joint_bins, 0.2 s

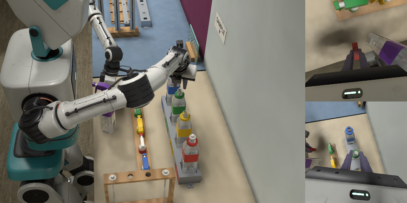R joints 114 6 -118 75 127 -47 -12, 549 97 270, 18 44 -88, 93 -38 0, 28. L joints 86 70 -119 133 82 -64 56, 237 233 64, -21 -17 -96, -8 -98 19, 20. Torso joints 347. Base. Camera 268 -1012 1241, 11 72 -68, 99 -13 2

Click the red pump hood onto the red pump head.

135 148 124 151 128 128 119 63 143 106 143 114 155 107 106 22 129 128 128 128
